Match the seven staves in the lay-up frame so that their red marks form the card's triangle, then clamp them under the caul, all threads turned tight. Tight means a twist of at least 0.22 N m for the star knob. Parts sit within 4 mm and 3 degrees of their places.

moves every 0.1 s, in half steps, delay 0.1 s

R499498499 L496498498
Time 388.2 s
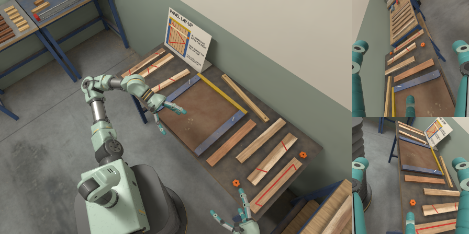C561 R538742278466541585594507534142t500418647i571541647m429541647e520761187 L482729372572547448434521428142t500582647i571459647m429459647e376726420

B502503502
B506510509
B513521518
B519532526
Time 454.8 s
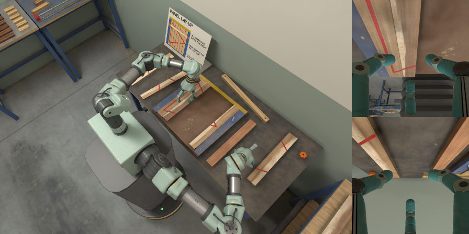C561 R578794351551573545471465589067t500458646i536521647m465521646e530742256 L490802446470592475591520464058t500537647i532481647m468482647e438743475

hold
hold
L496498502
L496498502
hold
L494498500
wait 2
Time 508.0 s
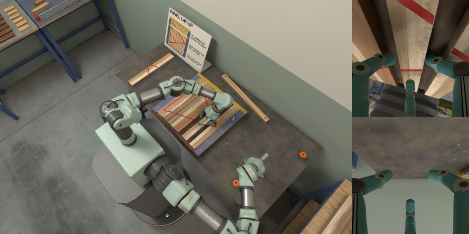C561 R589795338551574545471466589067t500458647i536521647m464521647e541742244 L519816412452587492585544472055t500536647i531481647m470483646e480745429

L472496534
L472496534
L474496530
L481498521
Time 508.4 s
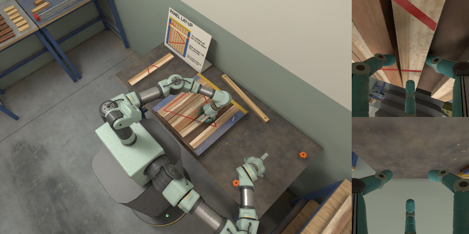C561 R589794338551574545470466589067t500458647i536521647m464521647e541742244 L516816417450587494584546472056t500537647i531482647m469482647e478745433

L488496511500500497500
L495484503497500495500
L497468500491500489500t500497499
L497450497482500484500t500496499
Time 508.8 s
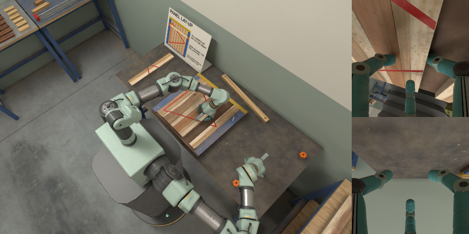C561 R589795338551574545471466589067t500458647i536521647m464521647e541742244 L515815419452587493585545472057t500538647i531482647m469482647e475744437

L495438496473500476500t500496499
L493432496468500472500t500498500
L493434496467500471500t500501500
L494450498476500479500
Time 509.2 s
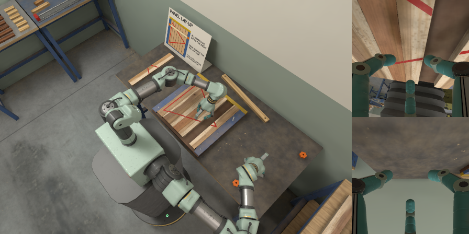C561 R589794338551573545470466589067t500458647i536521647m464521647e541742244 L515808418461590483589533467055t500535646i531482647m469482647e470741445

L496470499
hold
hold
hold
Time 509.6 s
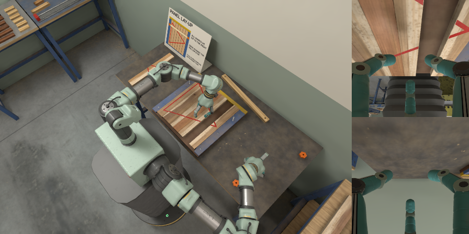C561 R589794338551574545470466589067t500458647i536521647m464521647e541742244 L515802418469591474591521464056t500536646i531482647m469482647e465739451

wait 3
L494498500
hold
L494498500
hold
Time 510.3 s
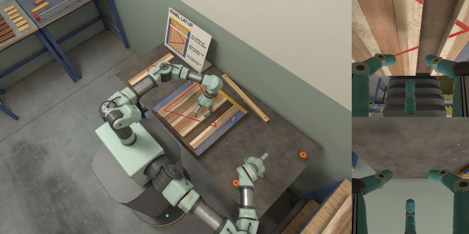C561 R589794338551574545470466589067t500458647i536521647m464521647e541742244 L514802418469591474591521464056t500536646i531482647m469482647e464739451

hold
L474500538510472501500t500508501i507496500m492496500
L452504575523442501500t500509501i508496500
L430506609531418501500t500508500m493496500
L422506618536410502500
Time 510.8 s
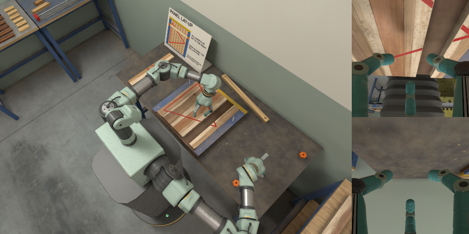C561 R589795338551574545470466589067t500458647i536521647m464521647e541742244 L511802424473593475595523481069t500543647i537479647m463479647e456738458

L421504623536406502500
L424504620534406501500
L424504620533404499500
L424506620528404498500
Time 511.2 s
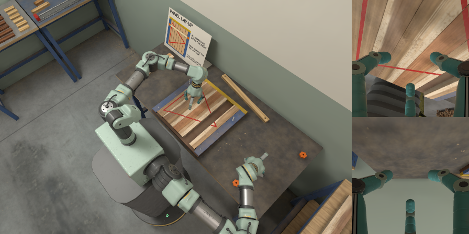C561 R589794338551573545470466589067t500458647i536521647m464521647e541741244 L500804443483597482591522534074t500545647i539478647m461478647e439733468

L423506621527404497500
L423504621524404494500
L423504621522402493500
L423502621522402490500
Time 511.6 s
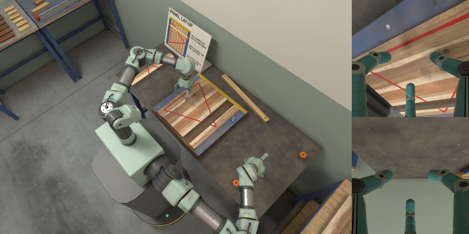C561 R589794338551574545470466589067t500458647i536521647m464521647e541741244 L490805460491599489566514573074t500545647i539478647m461478647e426731473

L423502621519402487500e399488515
L423500621516402485500
L424500622512402484500
L424498622510402482500
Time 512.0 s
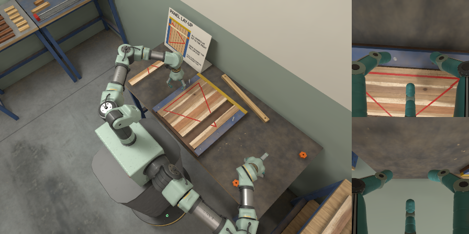C561 R589795338551574545470466589067t500458647i536521647m464521647e541742244 L479806479501600498520502598074t500545647i539478647m461478647e409729476

L424498622509404481500
L424500620507406480500
L424504620506410478500
L425506618506416478500e447510496
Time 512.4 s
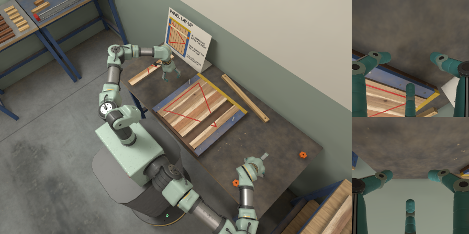C561 R589794338551574545470466589067t500458647i536521647m464521647e541742244 L467806499510599505468498595074t500545647i539478647m461478647e395730476

L425510618503422479500
L427514617502428480500
L427518617500434479500
L428520615499438480500
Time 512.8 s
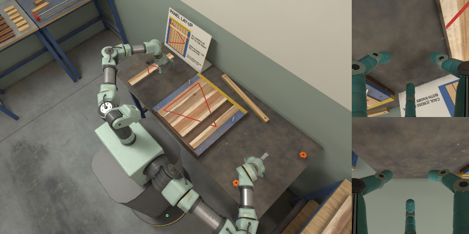C561 R589794338551573545470466589067t500458647i536521647m464521647e541742244 L456807518518598513430503572074t500545647i539478647m461478647e387732475

L428520615499440480500
L432520608499444480500
L450512578500460484500
L470506546
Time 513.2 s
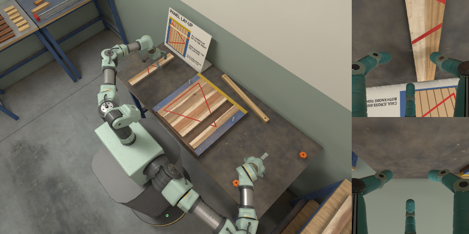C561 R589794338551574545470466589067t500458647i536521647m464521647e541742244 L446811536523596518412512545074t500545647i539478647m461478647e385736475

L488500516501490496500
hold
hold
hold
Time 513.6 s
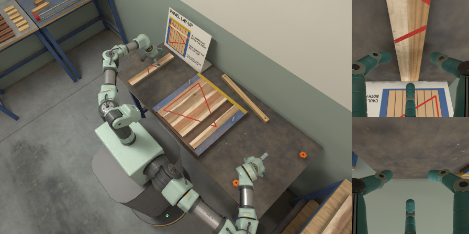C561 R589794338551574545470466589067t500458647i536521647m464521647e541742244 L442812542525595521408516536074t500545647i539478647m461478647e386738475

hold
hold
L501496496
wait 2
L500496497
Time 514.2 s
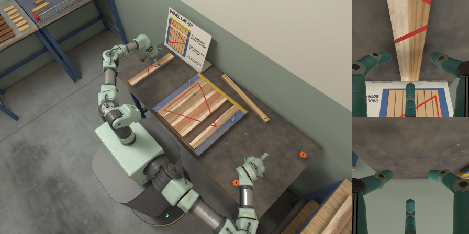C561 R589794338551574545470466589067t500458647i536521647m464521647e541742244 L442812542525595521408516536074t500545647i539478647m461478647e386738475

hold
hold
L500518497
L500538497
L500548497e523518501
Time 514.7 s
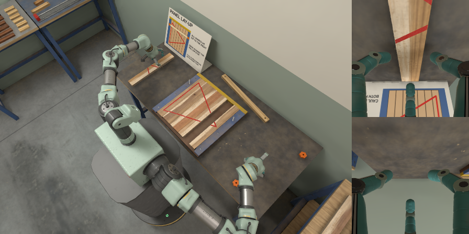C561 R589794338551574545470466589067t500458647i536521647m464521647e541742244 L442814542524595521408516535074t500545647i539478647m461478647e387739475

L500544497e521520503
L500538497e520516502
L498532496
L498522496
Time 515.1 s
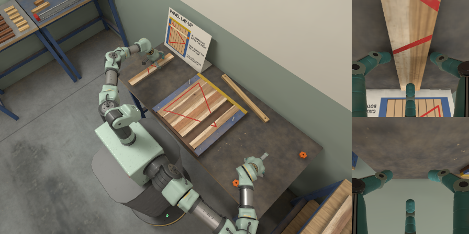C561 R589794338551574545470466589067t500458647i536521647m464521647e541742244 L443821542524595521408516536074t500545647i539478647m461478647e388741475

hold
hold
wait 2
Lt500492500i493504500m508504500
Lt500488500i490506500m511506500
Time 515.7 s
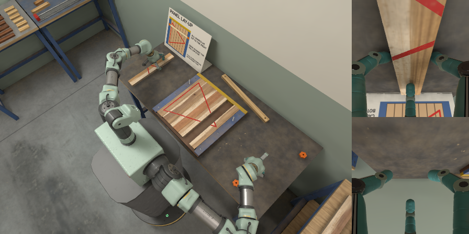C561 R589794338551574545470466589067t500458647i536521647m464521647e541741244 L443823542525595521408516536074t500545647i539478647m461478647e389743475

Lt500488500i489506500
Lt500499499i498501499m502501499
Lt500493497i489508496m509505496
Lt500485495i480514492m517510493
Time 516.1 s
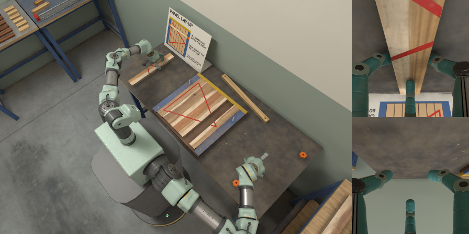C561 R589794338551574545470466589067t500458647i536521647m464521647e541741244 L442823542525595521408516536060t500539647i534479647m470482647e389743475

Lt500480494i477516490m519511492
Lt500477493i475518489m516509494
Lt500476492i475521488m507504499
Li476524487m499499503
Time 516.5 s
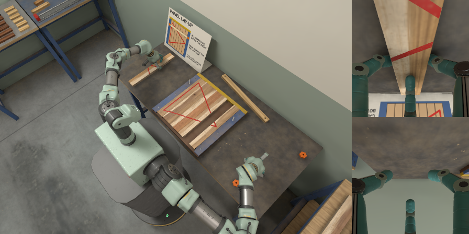C561 R589794338551574545470466589067t500458647i536521647m464521647e541741244 L443823542525595521408516536045t500537646i530478646m485491640e389743475

Lt500478493i478525488m496498504
Lt500479493i480526489m496497504
L498492499499500502500i481527488
L498486499i481528488m495496504
L498468499i481529488m494496505
L500446497
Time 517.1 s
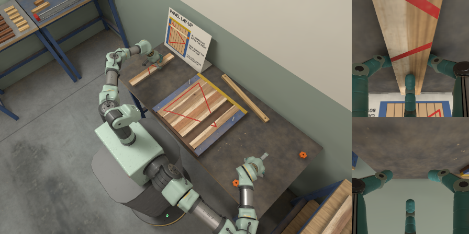C561 R589794338551574545470466589067t500458647i536521647m464521647e541741244 L443823542525595521408516536044t500537646i531479646m486492640e389742475

L498424496i481529487m495496504
L498404496
L498394496
L498388496
